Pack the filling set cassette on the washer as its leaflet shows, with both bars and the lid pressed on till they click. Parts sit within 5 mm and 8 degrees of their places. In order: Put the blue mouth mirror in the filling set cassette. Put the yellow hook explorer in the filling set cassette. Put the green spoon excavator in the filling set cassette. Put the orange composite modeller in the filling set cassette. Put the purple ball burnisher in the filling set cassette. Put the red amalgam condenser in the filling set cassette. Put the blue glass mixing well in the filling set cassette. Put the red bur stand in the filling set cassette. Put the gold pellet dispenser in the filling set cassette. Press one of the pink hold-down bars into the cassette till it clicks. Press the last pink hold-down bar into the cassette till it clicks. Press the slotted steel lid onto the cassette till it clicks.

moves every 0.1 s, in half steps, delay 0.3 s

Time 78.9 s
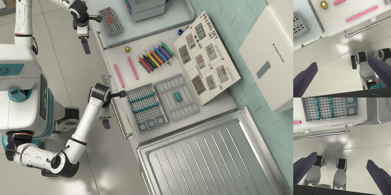C569 R465839354500600500509500400128e434785287 L435843453500600500509500400128e369782489

hold
B500500503
B500500512
B500500525
L499500502 B500500537
R500500503 B500500548
L499500502 B500500557
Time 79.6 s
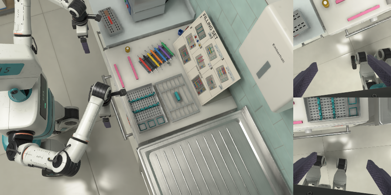C569 R466839360500600500514500401128e437785290 L431843457500600500514500401128e365782489

L499500502 B500500564
R499500502 B500500570
B500500574
B500500575
